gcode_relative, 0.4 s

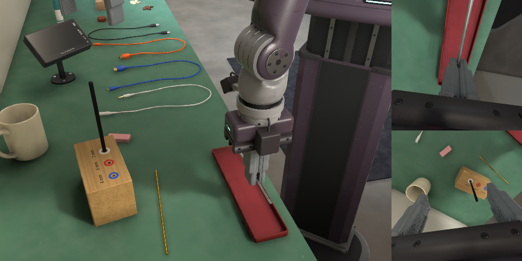R 398 -328 308, 0 0 -100, 0 100 0, 94. L 376 -32 68, -1 0 -100, -72 69 1, 4. Camera 844 147 515, -69 -43 -58, -52 86 -2

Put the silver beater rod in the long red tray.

T2 G91 G1 X-0.6 Y-2.2 Z-36.2 A0.1 B-0.3 C-0.5 S0.2
